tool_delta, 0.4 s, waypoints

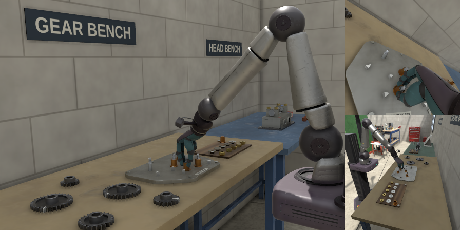R 37 349 1216, -2 100 1, -55 -2 83, 13, tips 15 31 124, 25 57 125, 5 61 125, -10 43 56, -22 42 51. Base. Camera 1241, 0 14 99, 100 3 0

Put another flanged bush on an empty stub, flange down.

R500501485500500500505t500497500i500504500m500504500r500500500l500500501 B500500500
